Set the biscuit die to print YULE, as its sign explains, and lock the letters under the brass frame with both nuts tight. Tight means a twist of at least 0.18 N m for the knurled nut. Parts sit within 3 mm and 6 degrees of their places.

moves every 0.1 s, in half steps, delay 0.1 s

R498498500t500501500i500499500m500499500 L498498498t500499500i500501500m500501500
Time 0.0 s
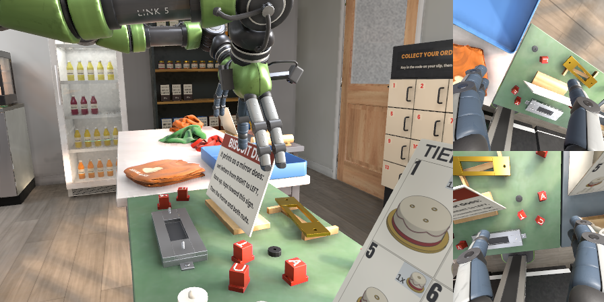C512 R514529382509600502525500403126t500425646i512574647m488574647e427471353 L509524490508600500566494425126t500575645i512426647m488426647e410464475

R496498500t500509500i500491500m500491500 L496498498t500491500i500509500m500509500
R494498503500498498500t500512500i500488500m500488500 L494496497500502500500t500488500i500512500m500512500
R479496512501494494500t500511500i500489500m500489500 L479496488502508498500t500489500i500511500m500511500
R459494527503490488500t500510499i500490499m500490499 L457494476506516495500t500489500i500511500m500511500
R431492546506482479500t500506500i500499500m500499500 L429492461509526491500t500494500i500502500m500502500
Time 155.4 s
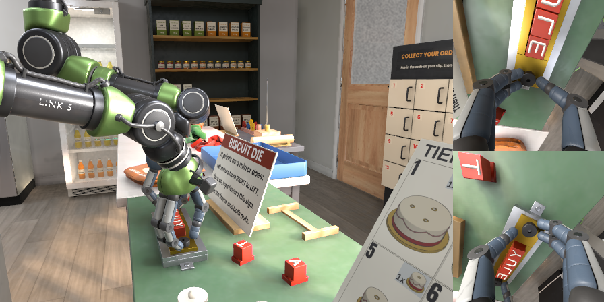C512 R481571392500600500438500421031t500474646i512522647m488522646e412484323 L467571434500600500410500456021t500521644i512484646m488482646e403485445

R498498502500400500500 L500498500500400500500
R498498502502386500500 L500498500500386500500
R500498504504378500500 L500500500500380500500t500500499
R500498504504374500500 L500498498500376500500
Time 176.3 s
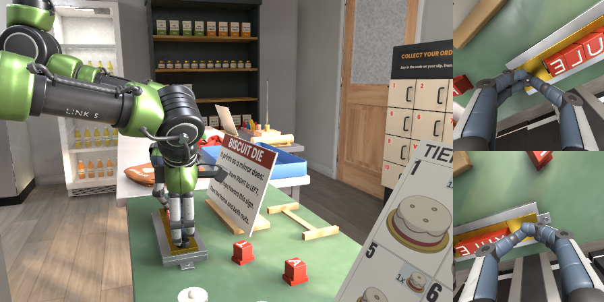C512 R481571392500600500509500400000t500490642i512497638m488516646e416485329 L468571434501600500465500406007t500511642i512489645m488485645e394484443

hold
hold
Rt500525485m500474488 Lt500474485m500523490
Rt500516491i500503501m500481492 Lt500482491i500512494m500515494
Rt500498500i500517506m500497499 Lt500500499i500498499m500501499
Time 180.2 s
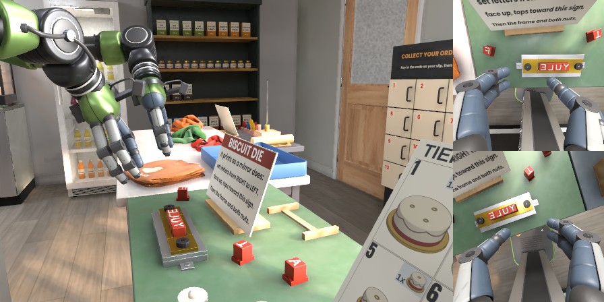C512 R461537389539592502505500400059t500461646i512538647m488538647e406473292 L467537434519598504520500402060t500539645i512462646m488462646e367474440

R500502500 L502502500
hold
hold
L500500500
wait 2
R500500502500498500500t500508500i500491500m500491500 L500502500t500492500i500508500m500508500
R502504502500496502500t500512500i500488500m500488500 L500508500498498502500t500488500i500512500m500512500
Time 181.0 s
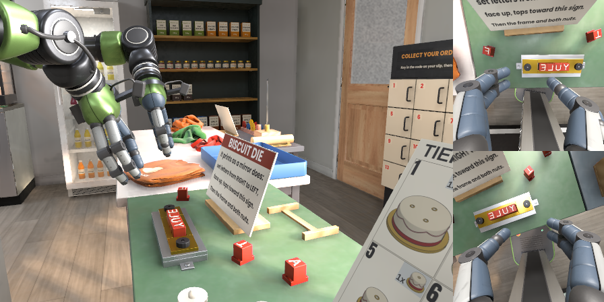C512 R461537389539592502505500400059t500461646i512538647m488538647e406473292 L467537434519598504520500402060t500539645i512462646m488462646e368475440

R510512501499490506500t500512500i500488500m500488500 L500530500497492506500t500488500i500512500m500512500
R518522500497482510500t500504499i500497499m500497499 L502554500495484513500t500497500i500502500m500502500
R530534503498472514500t500515496i500488497m500488497 L502586502494474519500t500486496i500511498m500511498
R537544506496464521500t500504499i500496499m500496499 L504608502492466523500t500497500i500502500m500502500
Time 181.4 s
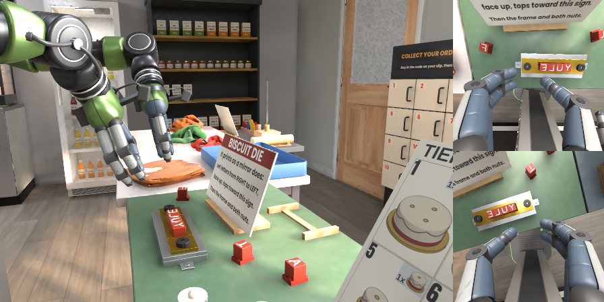C512 R462539389536593503511499401037t500472645i512527647m488527647e403473295 L468542434516599504525500403039t500528645i512472646m488472647e369475440

R543550507496458523500t500514496i500488497m500488497 L502616502492466523500t500485495i500512497m500512497
R547552509495454525500t500496502i500501501m500501501 L502610502492470521500t500502502i500500501m500500501
R549552509495452525500t500496502 L502586502494478515500t500493499i500506499m500506499
R549554509493452525500 L502560500t500506503i500497502m500497502
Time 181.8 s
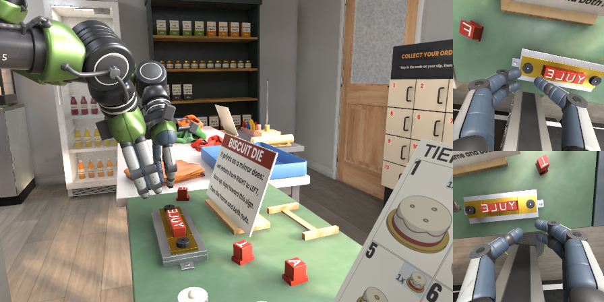C512 R468547390523597507532499405021t500481644i512519645m488519645e399478309 L468559434503600501541500409022t500519644i512480645m488480645e376478441

R549554507490452523500 L500534500498492504500
R547554507488452523500 L500518500
R545554507486454522500 Lm500498500
R541552506486458520500 Li500499500
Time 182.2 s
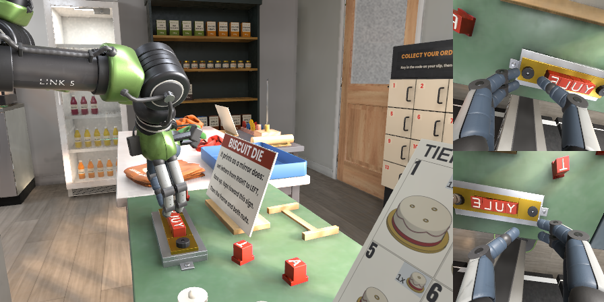C512 R475556391509599506555500417029t500476645i512522646m488523646e408483324 L468565434500600500545500411028t500523646i512478647m488478647e379480441

R533548505487468513500
R520540502491478509500
R510530501
R504520500
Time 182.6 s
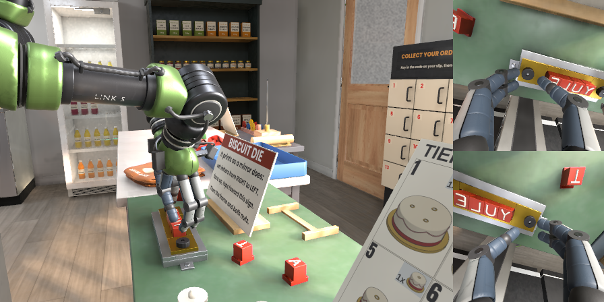C512 R480563392501600501569500427029t500476645i512522646m488523646e421485333 L468565434500600500545500411029t500524646i512477647m488477647e379480441

hold
hold
hold
L498500498
hold
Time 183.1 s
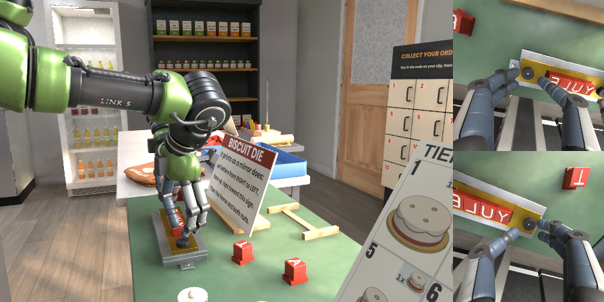C512 R481565392500600500570500428029t500476645i512522646m488523646e423485334 L468565434500600500545500411029t500524646i512477647m488477647e379480441

hold
hold
hold
R498498498 L498498500
hold
hold
L498498498
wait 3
R498500500t500502499i500499500m500499500 L498502500t500498500i500502500m500501500
R498504500t500507498i500496499m500496499 L498504500t500494498i500504499m500504499
R496510500t500503499i500499500m500499500 L498512500t500498500i500502500m500501500
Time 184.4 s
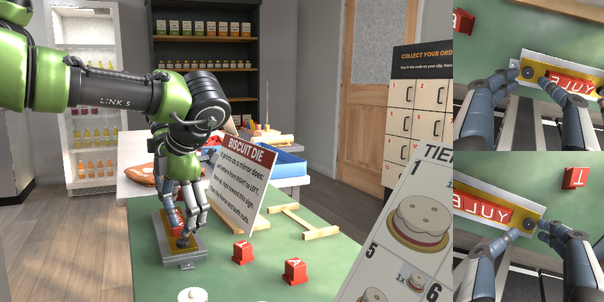C512 R481565392500600500570500428029t500476645i512522646m488523646e423485334 L468565434500600500545500411029t500523646i512477647m488477647e379480441

R498518500t500507498i500495499m500495499 L498518498t500501500m500501500
R498526500t500500501i500499500m500499500 L498526498t500502501
R498528500t500497502i500501501m500501501 L498528498i500499500
R498524498m500502501 L500524498
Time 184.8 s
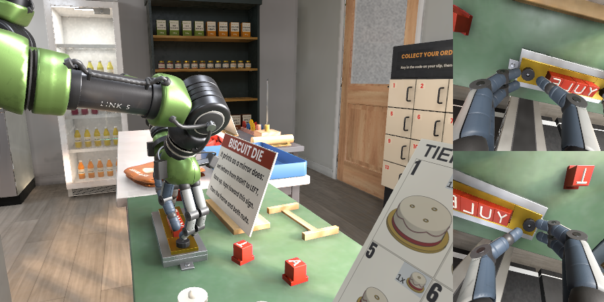C512 R480567392500600500570500428019t500482644i512519646m488519646e424485334 L468568434500600500545500411026t500522645i512479647m488479646e380480441

R498516498500500502500t500497501 L500516498
L498510498
L498504500
R498502500
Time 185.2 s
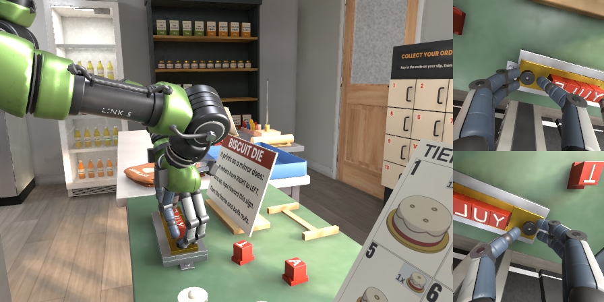C512 R480571392500600500570500428025t500478646i512521647m488521646e425485335 L468571434500600500545500411026t500522646i512479647m488479646e381480442

hold
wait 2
R498502500 L500502500
R498504500t500505500i500496500m500496500 L500504498t500495500i500504500m500504500
Ri500495500m500495500 Li500505500
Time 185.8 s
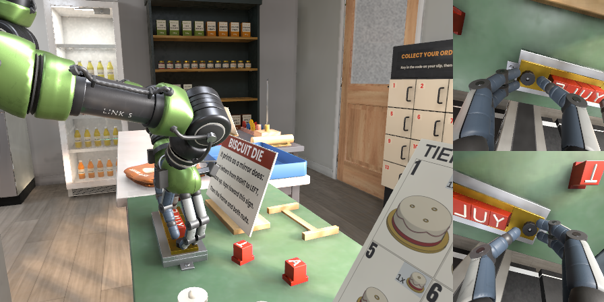C512 R480571392499600500570501428025t500478646i512521647m488521646e425485335 L468571434500600500545500411026t500522646i512479647m488479646e381480442

Rt500505500i500495500 L498502498t500494500m500504500
Rt500506500i500495500m500498500 L498502500t500494500i500505500m500505500
Rt500506497i500495498m500495498 Lt500499500i500501500m500502500
Rt500519491i500485494m500485494 Lt500487494i500510496m500509496
Rt500530482i500476488m500475488 Lt500475487i500520491m500519492
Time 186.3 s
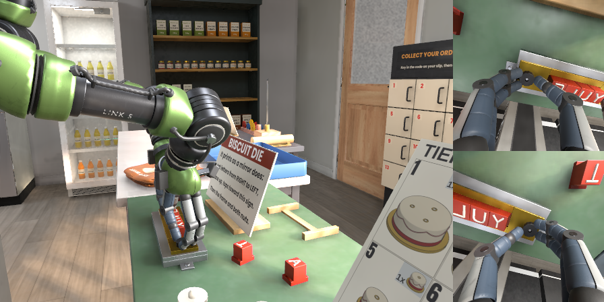C512 R480571392499600500569501428017t500483646i512517647m488518647e425485335 L468571433500600500545500411018t500517646i512482647m488482647e381480442

R500500498t500532480i500473486m500473487 Lt500466479i500527486m500526487
Rt500529483 Lt500468480i500526487m500525488
Ri500476489m500476489 Lt500469481i500526488
Lt500470483m500526488
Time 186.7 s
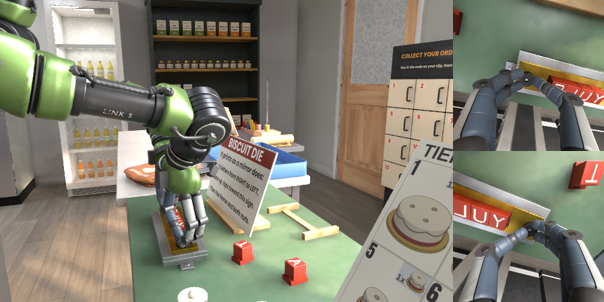C512 R480571392499600500570501428007t500490642i512514645m488514645e425485335 L468572433500600500545500411013t500514644i512484646m488484646e381480442

Lt500475485m500525488
R498504498498504498500 L496504500500504502500
R498504500500522498500 L496506500500524502500
R498504500500544500500 L496506500500544502500
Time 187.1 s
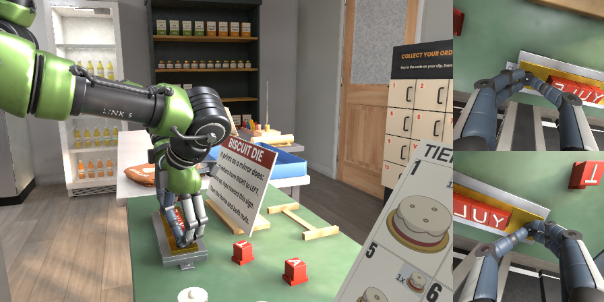C512 R480571392499600500569501428007t500490642i512514645m488514645e425485335 L468571434501600500545500411008t500510642i512486645m488485645e381480442

R500504500500562500500 L496506498500562502500
R500504500500568500500 L496506498500568500500
R498504498500554500500 L496506500500554500500
hold
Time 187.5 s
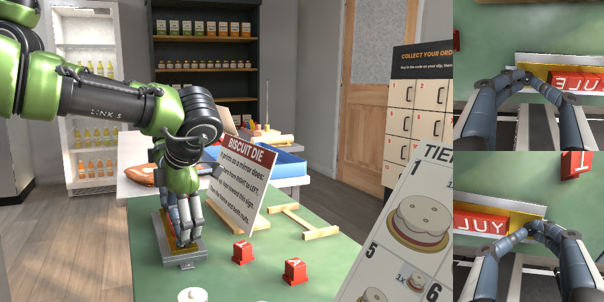C512 R481571392500600500550500413007t500490642i512513646m488515646e421485333 L468571434500600500521500402008t500510642i512486645m488485645e385482441

R496506496
hold
hold
hold
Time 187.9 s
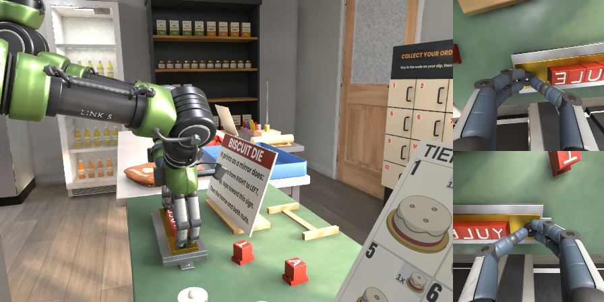C512 R481571392500600501538501407006t500490642i512512646m488516646e420485332 L468571434500600500508500400008t500510642i512486645m488485645e387482442

R496506496498520500500 L496506500500518502500
R496506496498536502500 L496506500500534502500
R496506496498548502500 L496506500500548500500
R494506497498550502500 L496506500500550500500
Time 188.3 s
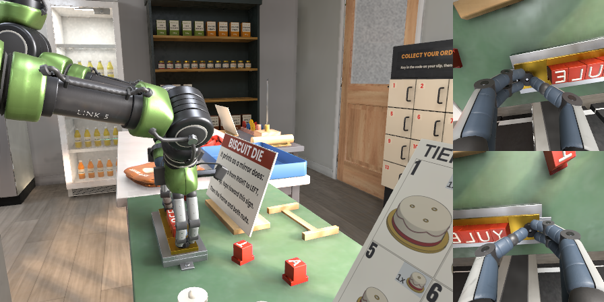C512 R481571392500600501529500404006t500490642i512511646m488516646e419485331 L468571434500600499499499400008t500510642i512486645m488485645e388482442

R494506497498538500500 L496506500500540500500
R492506497
R490506497500514500500
hold
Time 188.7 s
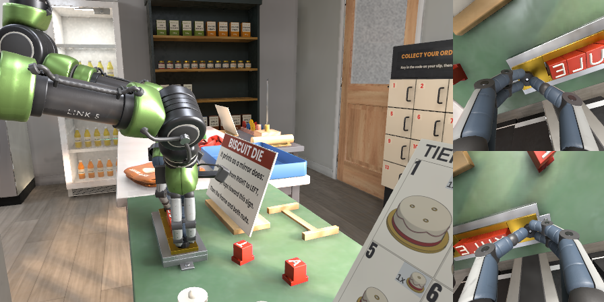C512 R482571392500600500511500401005t500490642i512509645m488516646e416485329 L468571433500600499481499402008t500510642i512486645m488485645e391483442

hold
hold
R490506497500518502500
R490506497500532502500
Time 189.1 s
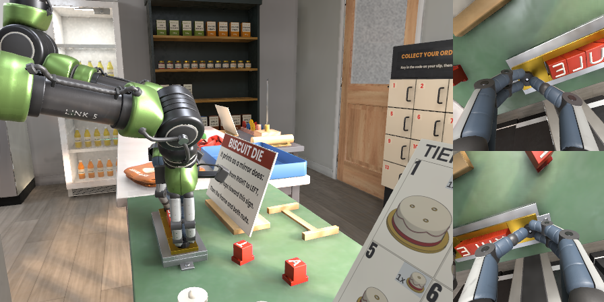C512 R482571392501600500509500400005t500490642i512509645m488516646e416485329 L468571433500600499480499402008t500510642i512486645m488485645e392483442

R490506497500546502500
R490506497500550502500
R490506497500540502500
hold
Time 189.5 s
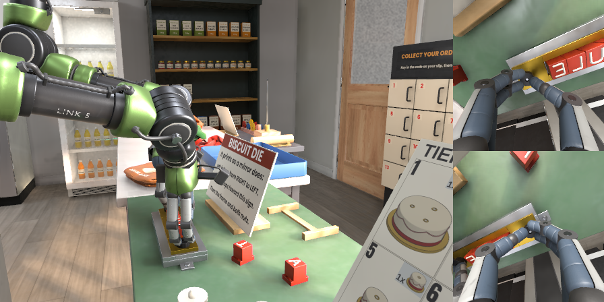C512 R482571392500600500489500401004t500490642i512507644m488516646e414484328 L468571433500600499480499402008t500510642i512486645m488485645e392483442

hold
hold
hold
hold
L496506500500526500500
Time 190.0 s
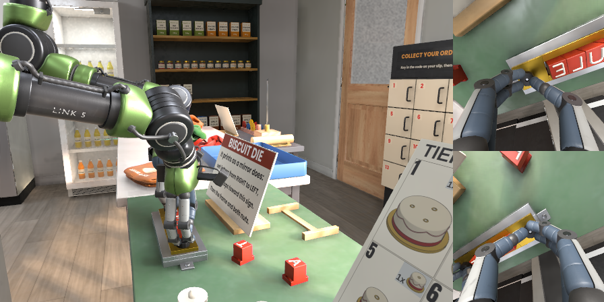C512 R482571392500600500482500402003t500490642i512505644m488516646e413484327 L468571433500600499480499402008t500510642i512486645m488485645e392483442

L496506500500550500500
L496506500500570500500
L496506500500574500500
L496506500500558500500
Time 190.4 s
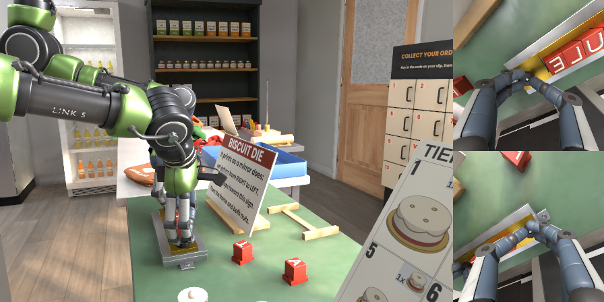C512 R482571392500600500482500402003t500490642i512505644m488516646e413484327 L468571433500600500458500409008t500510642i512486645m488485645e394484443

hold
hold
hold
hold
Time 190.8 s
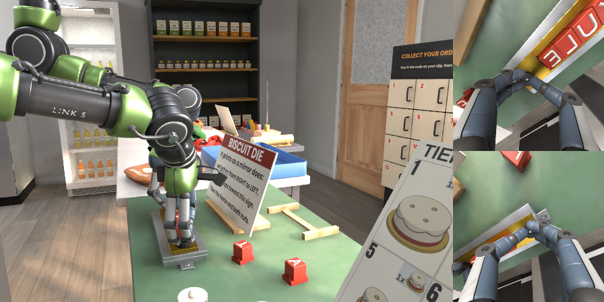C512 R482571392500600500482500402003t500490642i512505644m488516646e413484327 L468571433500600500442499418008t500510642i512487645m488485645e397484444

hold
Rt500522488i500488493m500477490 Lt500477487i500520490m500521490
Rt500508496i500500498m500489496 Lt500492496i500508496m500509496
Rt500490502i500514502m500503500 Lt500509502i500494500m500495500
Rt500483504i500520503m500508501 Lt500516503i500488501m500490501
Rt500480504i500522504m500510501 Lt500518504i500487502m500489502
Rt500487503i500522504m500510502 Lt500520505m500490502
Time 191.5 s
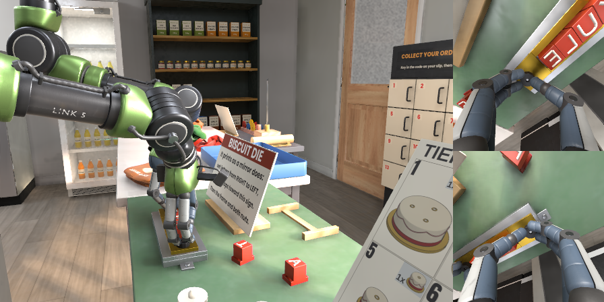C512 R482571392500600500481500402012t500485643i512510643m488518645e413484327 L468571434500600500441500419013t500512641i512483645m488482645e398484444

R496500500t500496501i500509501m500505501 Lt500510503i500496501m500496501
R498500500i500501500m500501500 Lt500501501
Rt500502500i500497500m500499500 L500500500t500498500m500501500
Rm500498500 Lt500493498i500503500m500504499
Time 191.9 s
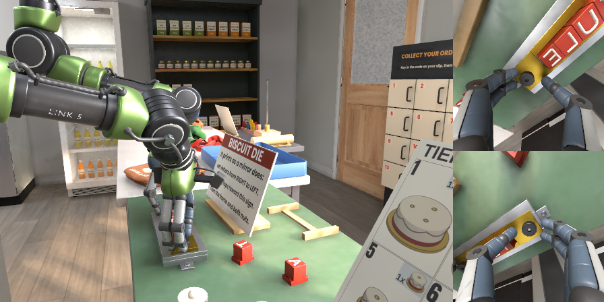C512 R480571392500600500481500402037t500473646i512528647m488527647e413484326 L467572434500600500441500419039t500530646i512475646m488474647e398484444

Ri500498500 Lt500497499i500499500m500501500
hold
R500498498 L500498500t500497499
Lt500499500
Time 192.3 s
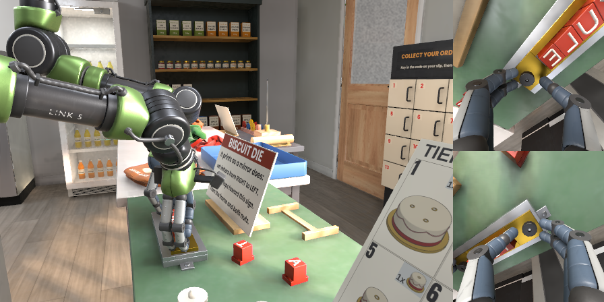C512 R480572392500600500481500402034t500474646i512526647m488525647e413484326 L467572434500600500441500419034t500527645i512475646m488475647e398484444

R498492498 L498492500
R498484500 L498484500
R494468499500500498500t500492500i500507500m500508500 L498470498500498498500t500509500i500491500m500491500
R489448493497500494500t500487500i500512500m500513500 L498456496500494498500t500513500i500487500m500487500
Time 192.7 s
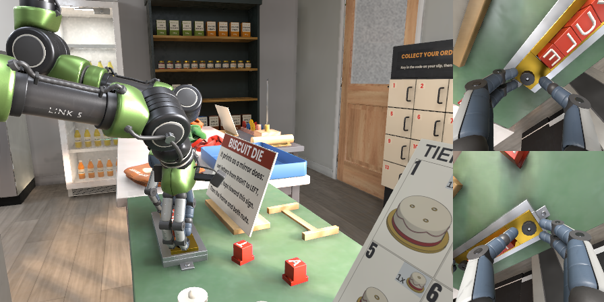C512 R481570392500600500481500402034t500474646i512526647m488525647e413484326 L467570434500600500441500419034t500526645i512475646m488475647e397484444

R474428485497500486500 L497442492498484496500
R455410473495500474500 L499434488497474494500
R436396463492500465500 L498430484497462492500
R423388454492500459500 L496432482495456490500
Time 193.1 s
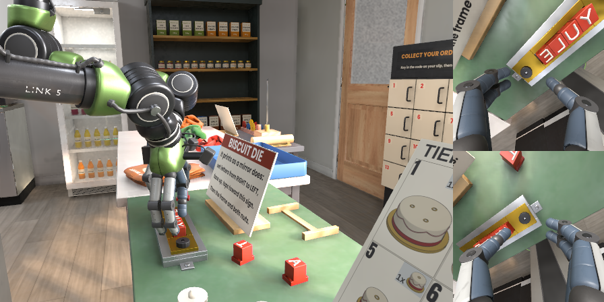C512 R477559389508600498481500402058t500462646i512537647m488537647e407482321 L467562433502600499448500415059t500538645i512463646m488463647e393484444

R420388452491500457500 L496440482495450490500
R427396454494500458500 L495448488495448490500
R442414462496498464500 L497456492497448488500
R461438474497498474500 L498460496499448488500
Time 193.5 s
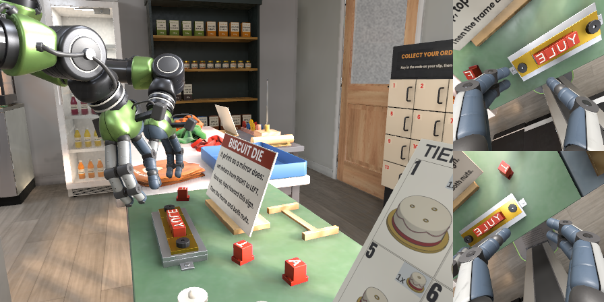C512 R465543382529595493481499402059t500461646i512537647m488537647e400475300 L467553430507600498472500404059t500539645i512462646m488463647e385482443

R478462486498500484500 L498460502499448488500
R489482495499500492500 L497456506499448488500
R496492498 L497450512499448488500
L498444518501450488500
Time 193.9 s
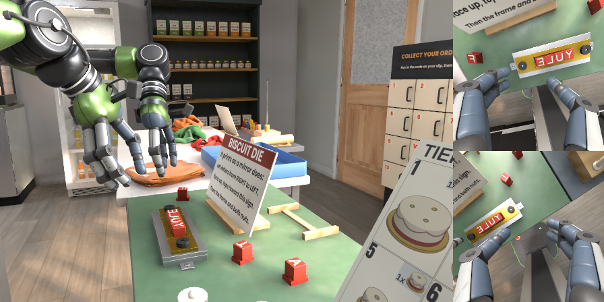C512 R462537379538592493481500402059t500461646i512537647m488538647e405470288 L467547430513599500496500400059t500539645i512462646m488463647e376478442

L500446518501456490500
L502456516501464492500
L501468510501476494500
hold
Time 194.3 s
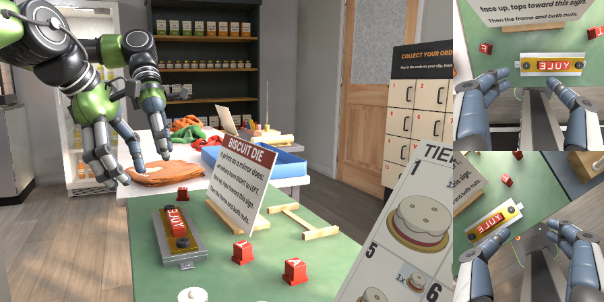C512 R462536379538592493481500402059t500461646i512537647m488538647e405470287 L467538433518598504522500403059t500539645i512462646m488462647e368475441

L500492504
L500498502500498500500
hold
hold
hold
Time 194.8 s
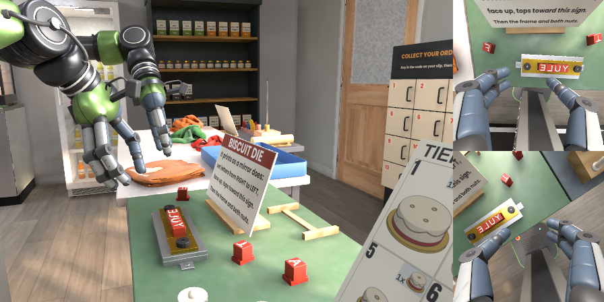C512 R462536379538592493481500402059t500461646i512537647m488538647e405470287 L467537433519598505526500403059t500539645i512462646m488462647e366474441

hold
hold
R500502502 L500500502
hold
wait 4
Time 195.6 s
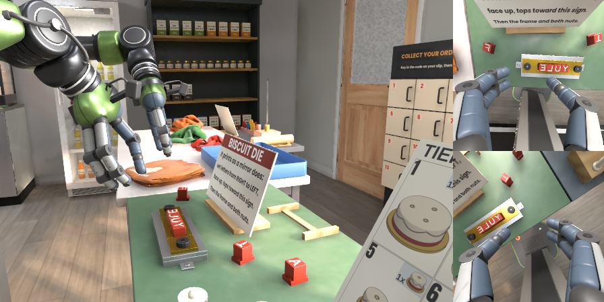C512 R462537379538592493481500402059t500461646i512537647m488538647e406470288 L467537434519598505526500403059t500539645i512462646m488462647e367474441

hold
hold
hold
hold
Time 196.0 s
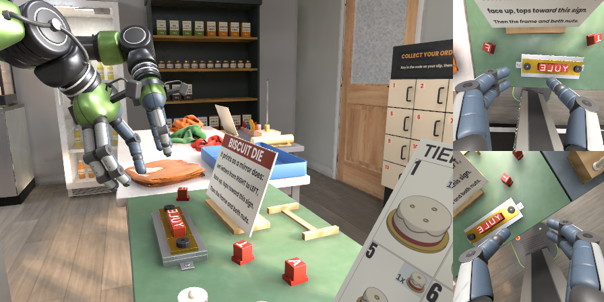C512 R462537379538592493481500402059t500461646i512537647m488538647e406470288 L467537434519598505526500403059t500539645i512462646m488462647e367474441

hold
hold
hold
hold
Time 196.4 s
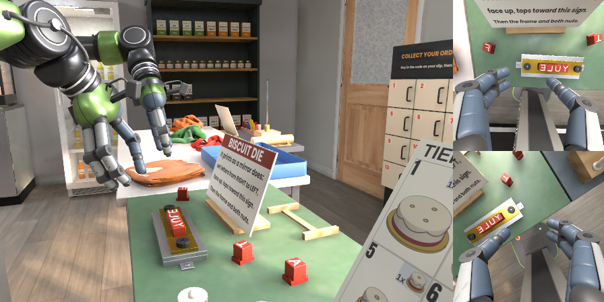C512 R462537379538592493481500402059t500461646i512537647m488538647e406470288 L467537434519598505526500403059t500539645i512462646m488462647e367474441

done
